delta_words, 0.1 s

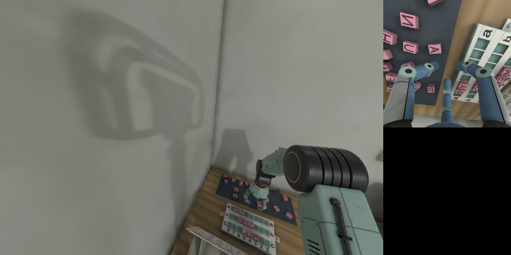R 349 688 456, -1 100 0, -68 -1 -74, 38, tips 0 -28 147, 23 13 147, -23 13 147. Base. Camera 742, 0 44 90, 100 0 0

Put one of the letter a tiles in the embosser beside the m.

R right 30 down 13 away 18 tipaway 1 ccw 3 open 1t500500500i500500500m500500500 B500500500
